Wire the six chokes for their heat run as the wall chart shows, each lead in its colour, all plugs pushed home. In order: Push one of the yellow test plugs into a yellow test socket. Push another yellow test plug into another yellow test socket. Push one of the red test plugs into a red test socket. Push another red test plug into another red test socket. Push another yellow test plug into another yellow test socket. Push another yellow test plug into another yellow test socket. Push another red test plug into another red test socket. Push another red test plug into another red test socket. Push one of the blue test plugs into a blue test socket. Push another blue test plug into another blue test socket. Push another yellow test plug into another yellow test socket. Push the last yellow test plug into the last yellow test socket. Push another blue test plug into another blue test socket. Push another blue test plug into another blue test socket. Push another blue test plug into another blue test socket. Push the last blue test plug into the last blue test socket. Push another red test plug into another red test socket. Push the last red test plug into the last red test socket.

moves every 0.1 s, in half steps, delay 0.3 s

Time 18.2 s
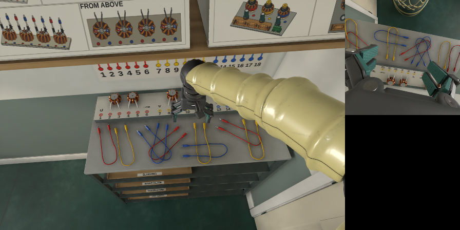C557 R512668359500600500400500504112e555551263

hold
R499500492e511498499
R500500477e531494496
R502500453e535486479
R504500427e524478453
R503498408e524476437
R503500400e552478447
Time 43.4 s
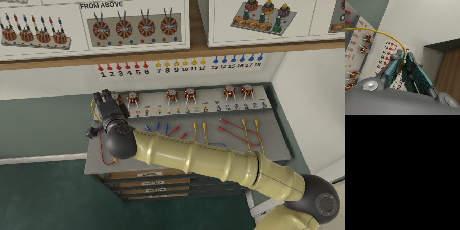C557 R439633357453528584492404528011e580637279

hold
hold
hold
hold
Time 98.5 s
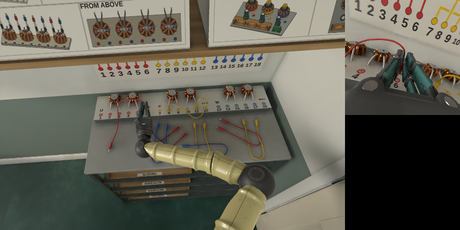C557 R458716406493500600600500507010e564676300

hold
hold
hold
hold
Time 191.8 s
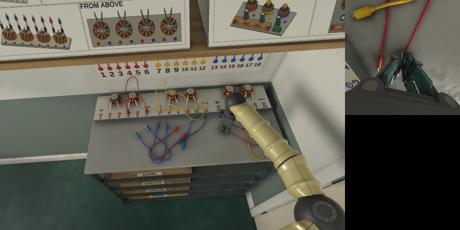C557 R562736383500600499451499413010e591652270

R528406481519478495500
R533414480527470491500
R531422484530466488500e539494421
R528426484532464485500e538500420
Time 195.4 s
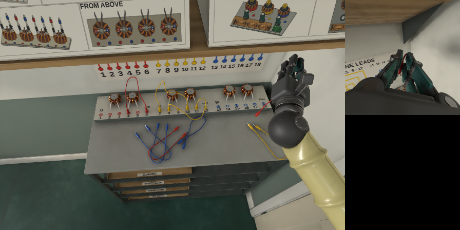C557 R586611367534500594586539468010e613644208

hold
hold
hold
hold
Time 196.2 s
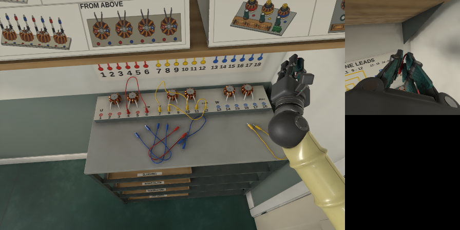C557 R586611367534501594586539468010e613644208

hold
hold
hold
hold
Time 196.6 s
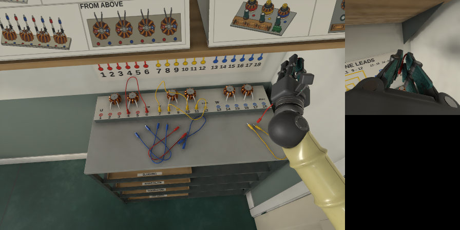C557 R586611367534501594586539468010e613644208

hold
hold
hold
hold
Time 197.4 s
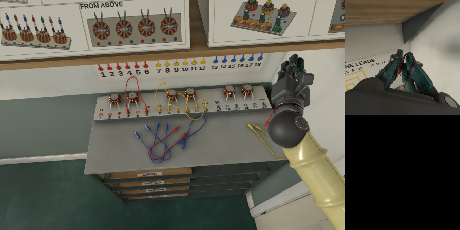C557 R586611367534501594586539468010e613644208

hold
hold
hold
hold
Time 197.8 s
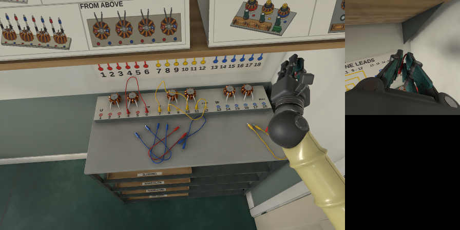C557 R586611367534501594586539468010e613644208

hold
hold
hold
hold
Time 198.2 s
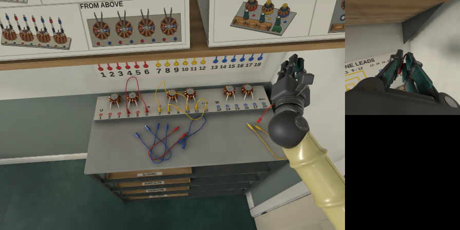C557 R586611367534501594586539468010e613644208

hold
hold
hold
hold
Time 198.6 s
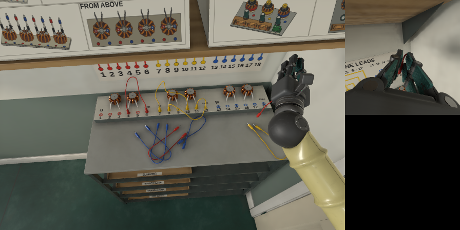C557 R586611367534501594586539468010e613644208

hold
hold
hold
hold
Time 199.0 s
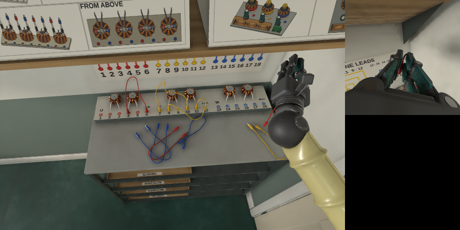C557 R586611367534501594586539468010e613644208

hold
hold
hold
hold
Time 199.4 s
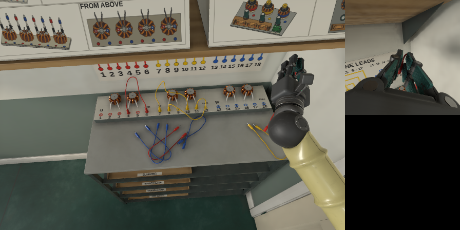C557 R586611367534501594586539468010e613644208

hold
hold
hold
hold
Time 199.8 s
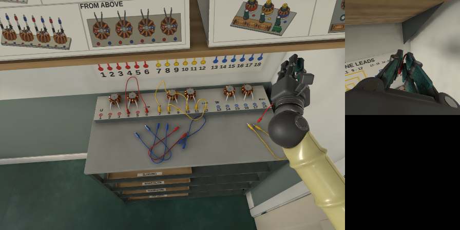C557 R586611367534501594586539468010e613644208

hold
hold
hold
hold
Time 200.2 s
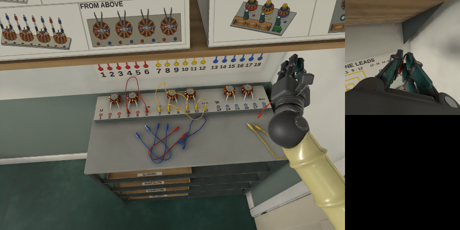C557 R586611367534501594586539468010e613644208

hold
hold
hold
hold
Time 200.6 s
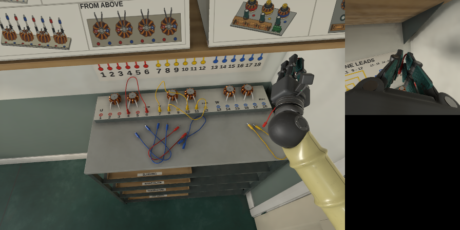C557 R586611367534501594586539468010e613644208

hold
hold
hold
hold
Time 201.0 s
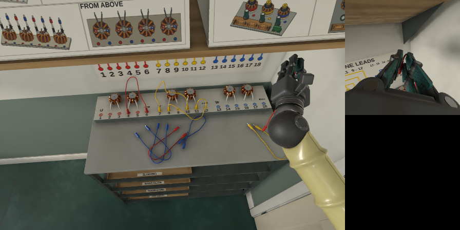C557 R586611367534501594586539468010e613644208

hold
hold
hold
hold
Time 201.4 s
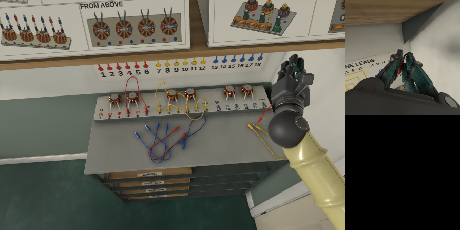C557 R586611367534501594586539468010e613644208

hold
hold
hold
hold
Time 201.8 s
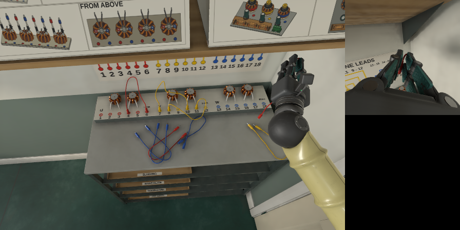C557 R586611367534501594586539468010e613644208

hold
hold
hold
hold
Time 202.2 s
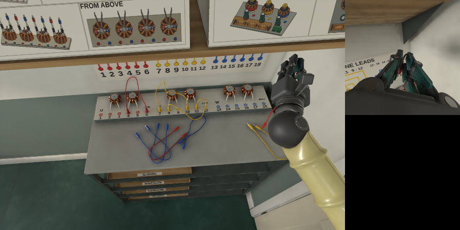C557 R586611367534501594586539468010e613644208

hold
hold
hold
hold
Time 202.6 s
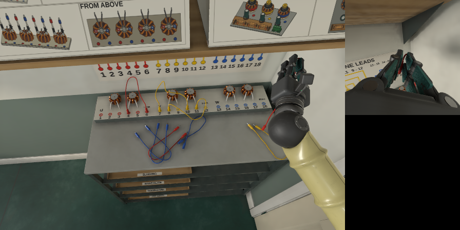C557 R586611367534501594586539468010e613644208

hold
hold
hold
hold
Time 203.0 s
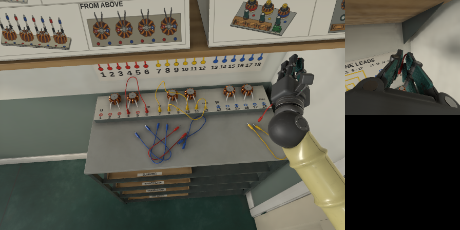C557 R586611367534501594586539468010e613644208

hold
hold
hold
hold
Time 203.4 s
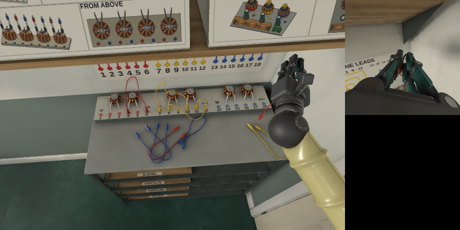C557 R586611367534501594586539468010e613644208

hold
hold
hold
hold
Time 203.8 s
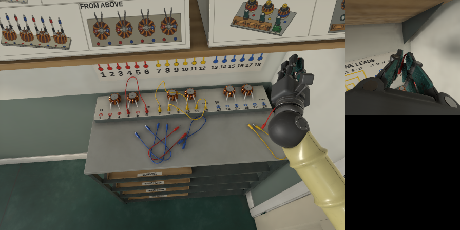C557 R586611367534501594586539468010e613644208

hold
hold
hold
hold
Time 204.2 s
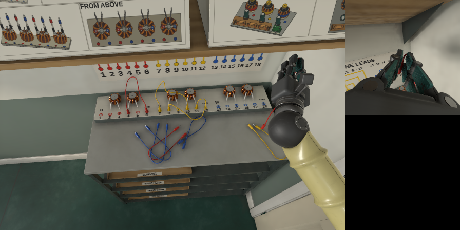C557 R586611367534501594586539468010e613644208

hold
hold
hold
R481500498
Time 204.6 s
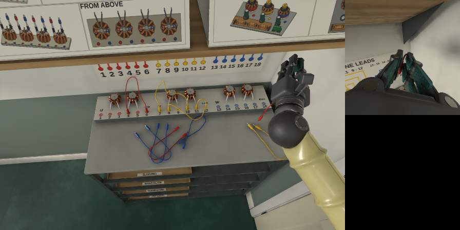C557 R586611367534501594586539468010e613644208

R458504495501500498500
R422508489500500497500
R394512485500500497500
R378514483499498494500
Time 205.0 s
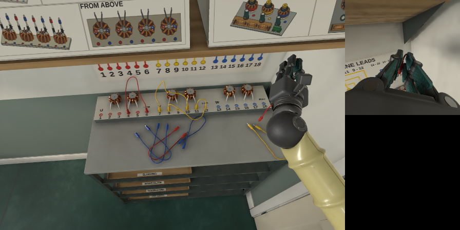C557 R585611367534501594586539468010e613644208

R373516484501496493500
R371516482499496492500e486472550
R371516482499496492500e483472558
R370516484500494490500
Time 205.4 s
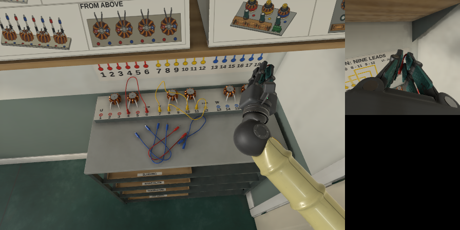C557 R561614363533499594588536469010e611641213

R370516484500494490500
R371514482499494489500
R371516482499494489500
R371516482500492490500
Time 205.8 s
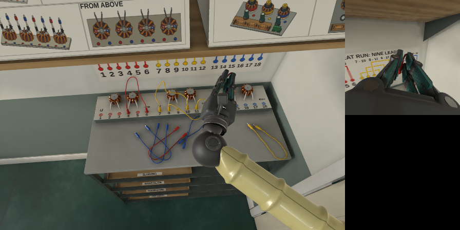C557 R533617359530496595591531473010e607634225

R373516484500492490500
R373516484497494490500
R371516482497494490500
R371514482499494489500
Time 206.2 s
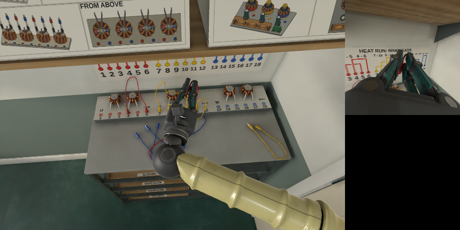C557 R506621354524494597595524478010e599624241

R373516484499494489500e414454595
R373516484499494489500
R373516484500494490500
R371516482500494490500
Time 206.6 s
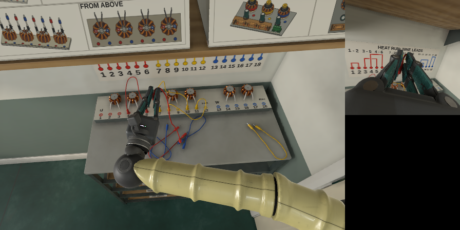C557 R478624350519494598597516482010e584612260

R371516482497492490500
R371516482497492490500
R374518482497492490500
R377528485498494493500
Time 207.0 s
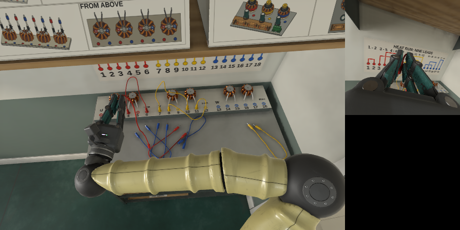C557 R451628346514493599599509486010e561603279

R385544488499494494500e377494559
R406570497498492496500
R433594504497492498500
R472612513497494500500
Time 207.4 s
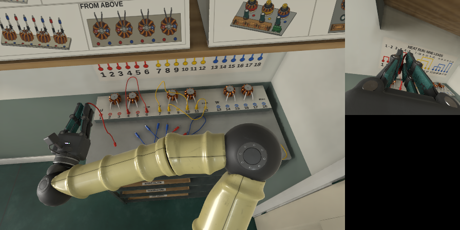C557 R424633343509494599600503491010e535597293

R500620523497494500500e482560542
R524614537498492499500e515556527
R546598552497492500500e544552512
R569574567496494499500e576540494
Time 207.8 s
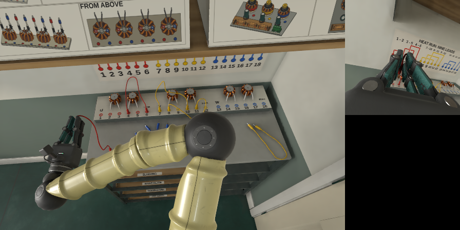C557 R412654344504496600600501496010e517605305

R583552579496494499500e594526478
R588534585496492499500e600518464
R589530588496492499500e597518462
R587534589e584524467
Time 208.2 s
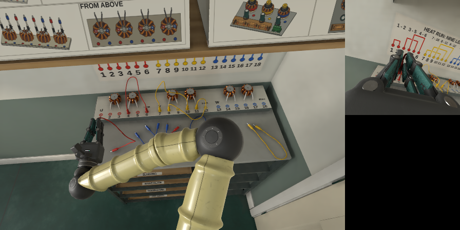C557 R420672354500497600600501500010e524616309

R576544591497496500500e566532478
R550566588497496500500e533548500
R524584585497496500500e504560521
R505596581e483568535
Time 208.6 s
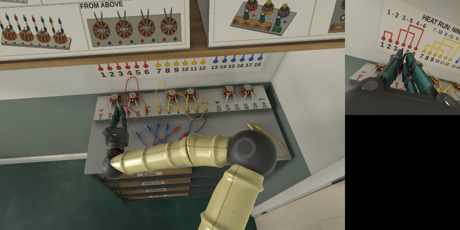C557 R441682376496499600600500504011e544620302

R498598577500498500500e472572539
R495590567e469568536
R495578558
R498554542
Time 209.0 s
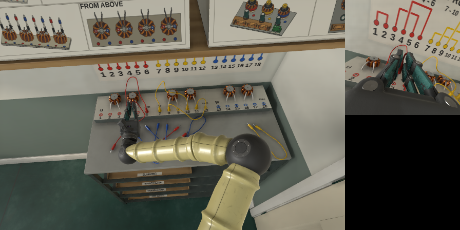C557 R445701394493500600600500507011e546632306

R497530526
R499510512
hold
hold
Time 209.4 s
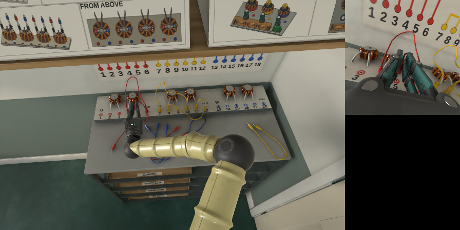C557 R445716405493500600600500507011e540645312

hold
hold
hold
hold
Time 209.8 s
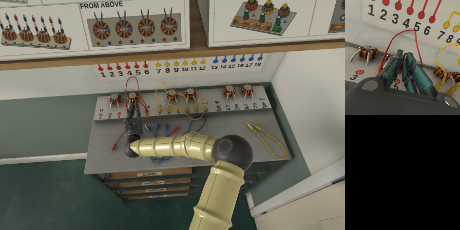C557 R445716406493500600600500507011e540647313

hold
hold
hold
hold
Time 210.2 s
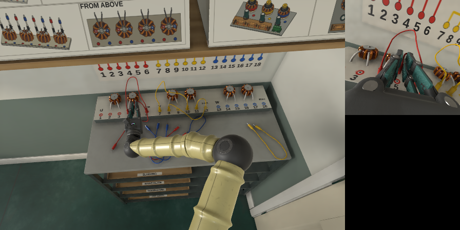C557 R445716406493500600600500507011e540647313

hold
hold
hold
hold
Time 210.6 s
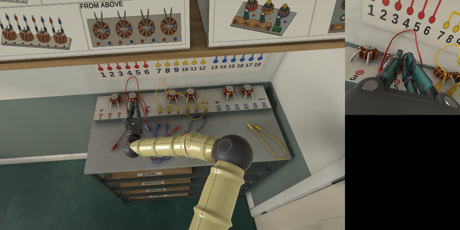C557 R445716406493500600600500507011e540647313

hold
hold
R500502500
R501504498
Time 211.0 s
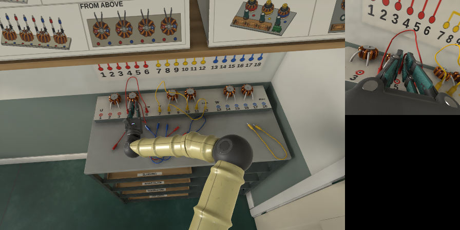C557 R445716406493500600600500507011e540647313

R502506497
R502506497
R504508498
R503508500
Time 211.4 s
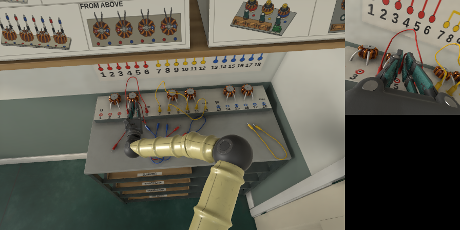C557 R445717406493500600600500507011e540647313

R500510500
R498510499
R498510499
R500510500
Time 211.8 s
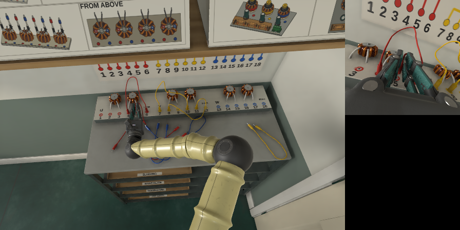C557 R446719406493500600600500507011e540648313

R500512500
R498514499
R498514499
R500514500
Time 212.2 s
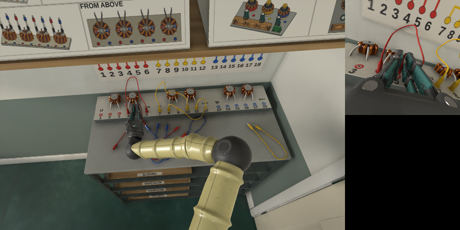C557 R446721406493500600600500507011e540650313

R500516500
R500520500
R500522500
hold
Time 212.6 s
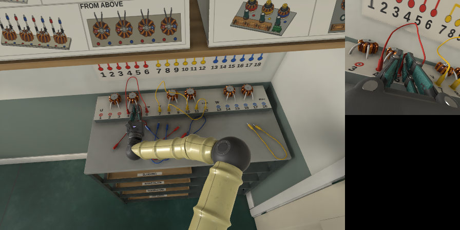C557 R446722406493499600600500507011e540651313

hold
R499502502497500500500
hold
hold
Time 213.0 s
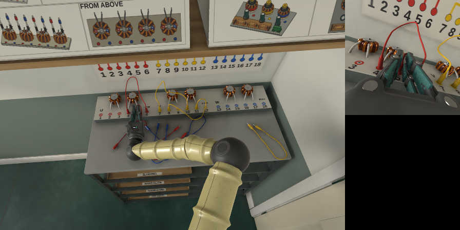C557 R446723405493498600600500507010e539653314

hold
hold
hold
R500500500
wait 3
R500500500500500500539
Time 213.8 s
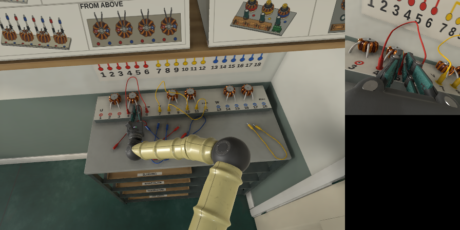C557 R446723406493499600600501507011e540652313

hold
hold
hold
R499498494
R499494479498500499500
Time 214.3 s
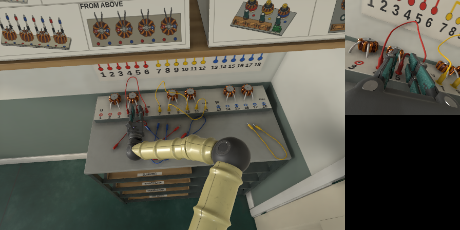C557 R446724406493499600600501507039e540652313

R502486453
R505476423
R505470400
R505466387e530470478
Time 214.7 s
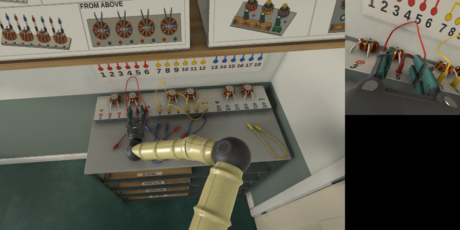C557 R446723404493500600600500507050e540652313

R502466394493502502500e525466479
R492478420475502509500e525466479
R484488446459504513500
R478496467452504516500
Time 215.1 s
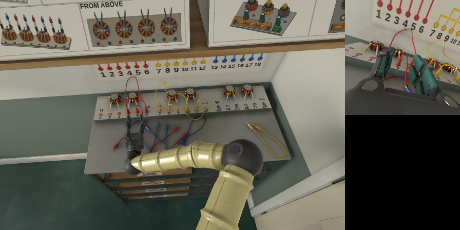C557 R447717384493500600600500507050e547646309

R473502479449506516500
R471504485449508516500
R469504488448510515500
R469504491449510513500
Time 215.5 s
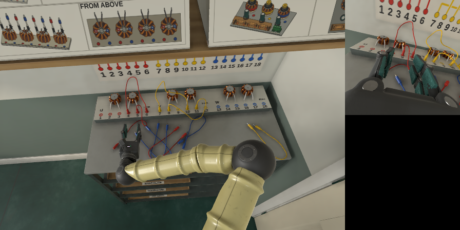C557 R445714371494525597599510504050e552639304

R468506492449512513500
R469508494449514513500
R468508495450514512500
R468510495450516509500
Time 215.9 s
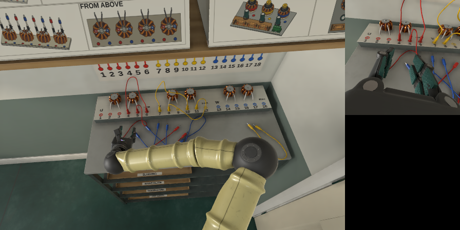C557 R438715368495559581598520491050e549633304

R470510496448518508500
R470512496449518506500
R471514498451518504500
R472520496449520503500
